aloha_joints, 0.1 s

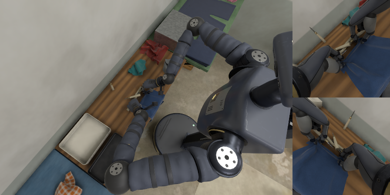R joints 86 24 -127 112 20 -53 115, 461 -14 18, -2 17 -98, 97 24 2, 0, tips 16 44 122, 23 56 125, 6 55 124, -10 43 56, -22 42 51. L joints 85 44 -126 115 19 -36 94, 460 106 17, -5 -17 -98, -92 40 -2, 0, tips 17 -45 122, 24 -57 126, 5 -52 124, -10 -43 56, -22 -42 51. Torso joints 715. Base. Camera 311 347 876, 14 -35 -92, -85 -52 7
[1.478, 0.764, -2.200, 2.011, 0.323, -0.629, 1.648, 0.00, 0.017, -0.045, 0.122, 0.024, -0.057, 0.126, 0.005, -0.052, 0.124, -0.010, -0.043, 0.056, -0.022, -0.042, 0.051, 1.498, 0.413, -2.215, 1.962, 0.354, -0.918, 2.008, 0.00, 0.016, 0.044, 0.122, 0.023, 0.056, 0.125, 0.006, 0.055, 0.124, -0.010, 0.043, 0.056, -0.022, 0.042, 0.051, 0.715, 0.000, 0.000, 0.000]

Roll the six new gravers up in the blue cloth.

[1.490, 0.749, -2.204, 1.982, 0.346, -0.606, 1.638, 0.00, 0.018, -0.061, 0.115, 0.021, -0.045, 0.121, 0.005, -0.045, 0.119, -0.010, -0.043, 0.056, -0.021, -0.041, 0.052, 1.477, 0.429, -2.179, 1.935, 0.373, -0.903, 1.955, 0.00, 0.018, 0.058, 0.116, 0.022, 0.047, 0.122, 0.005, 0.048, 0.121, -0.010, 0.043, 0.056, -0.022, 0.042, 0.051, 0.715, 0.000, 0.000, 0.000]
